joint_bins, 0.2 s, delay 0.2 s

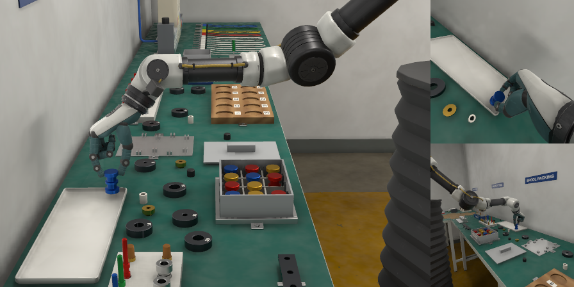R joints 32 28 56 40 -54 -8, 583 -446 64, 6 20 -98, 99 -14 3, 13, tips 15 27 124, 16 67 125, 6 44 69, -10 40 61, -21 39 55. Torso joints 434. Base. Camera 828 706 551, -36 -87 -35, -92 39 0

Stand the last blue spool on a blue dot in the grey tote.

114 138 151 151 114 111 0 128 128 128 128 128 128 128 128 126 128 129 127 128 129 127 128 128 128 128
